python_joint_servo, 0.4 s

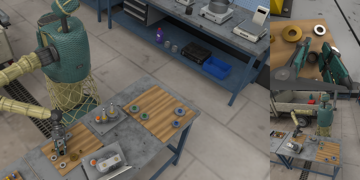R joints 120 72 49 122 -136 -66 87, 735 -462 41, 64 -28 -71, -40 -92 0, 29. Torso joints 574. Base. Camera 1598 -658 1455, -51 47 -72, 64 77 5
arm.servo_j([2.090, 1.262, 0.851, 2.135, -2.375, -1.144, 1.518])
arm.gripper.move(0.029)
torso.move(0.574)
base.move(0.000, 0.000, 0.000)

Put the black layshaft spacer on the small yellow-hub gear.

arm.servo_j([2.108, 1.254, 0.894, 2.164, -2.329, -1.172, 1.483])
arm.gripper.move(0.018)
